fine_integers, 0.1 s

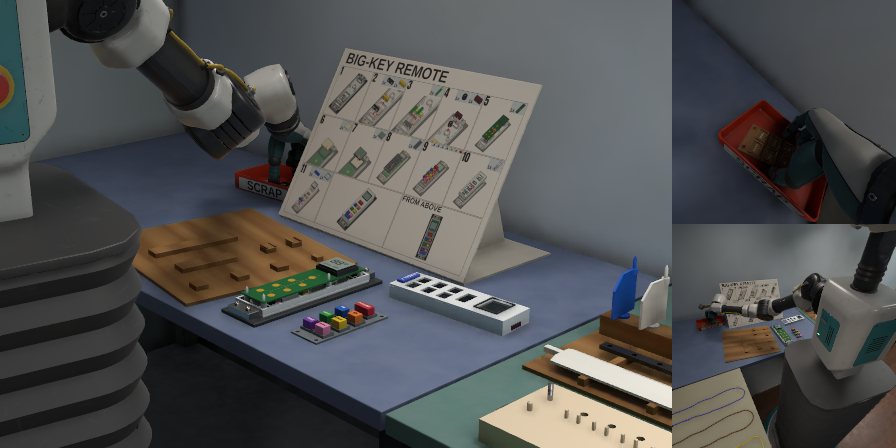R 480 -694 19, 13 6 -99, 46 -89 1, 34, tips 15 14 124, 16 81 126, 7 45 63, -10 43 56, -22 42 51. Base. Camera -1197 253 582, 80 -50 -32, -53 -85 -1
48040,-69409,1895,-30198,-7369,-2243,3373,1521,1427,12437,1578,8103,12566,653,4498,6255,-1044,4310,5559,-2216,4212,5072,0,0,0

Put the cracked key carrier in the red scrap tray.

48085,-69375,2045,-30204,-7370,-2248,3540,1519,1194,12438,1576,8029,12566,657,4422,6337,-1066,4340,5548,-2159,4167,5107,5,2,1
